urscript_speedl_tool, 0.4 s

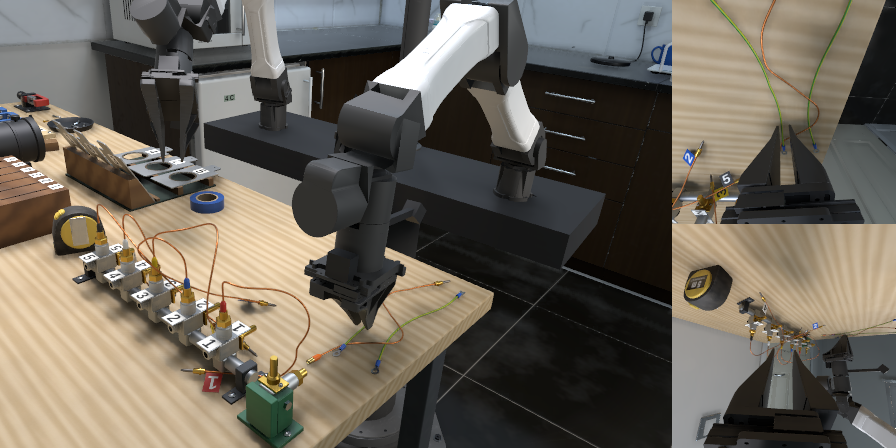R -236 277 806, 12 62 -78, 99 1 15, 25. L 60 397 567, -6 99 -11, 86 0 -52, 13. Camera 419, 3 43 90, 100 -6 0

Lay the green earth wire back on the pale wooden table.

speedl(in_tool([0.000, 0.000, 0.000, 0.00, 0.00, 0.00]), a=5) # right
rq_move(171) # right
speedl(in_tool([-0.002, -0.002, 0.023, 0.02, -0.01, 0.04]), a=5) # left
rq_move(211) # left
